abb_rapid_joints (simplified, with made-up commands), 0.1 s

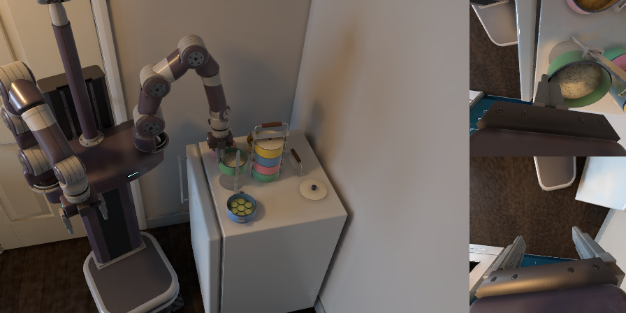R joints -11 -4 15 125 0 45 11, 321 -136 283, 0 0 -100, 0 100 0, 94. L joints 73 13 28 126 34 16 -125, 171 426 139, 14 -6 -99, 34 94 -1, 4. Torso joints 794. Base. Camera 1173 -200 1303, -59 41 -70, 54 84 4
T_ROB_R: MoveAbsJ [-11.0,-4.4,14.9,124.8,0.1,44.7,11.0], v10, fine, tool0;
T_ROB_R: g_MoveTo 94.0;
T_ROB_L: MoveAbsJ [72.6,13.4,28.1,125.7,33.7,16.4,-125.3], v10, fine, tool0;
T_ROB_L: g_MoveTo 4.0;
Set_torso [793.6];
Set_base [0.0,0.0,0.0];

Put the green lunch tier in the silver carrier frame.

T_ROB_R: MoveAbsJ [-11.0,-4.3,14.9,124.8,0.0,44.7,11.0], v10, fine, tool0;
T_ROB_L: MoveAbsJ [72.5,13.2,41.9,116.7,46.2,12.4,-138.0], v600, fine, tool0;
T_ROB_L: g_MoveTo 0.4;
Set_base [-0.1,0.1,0.0];
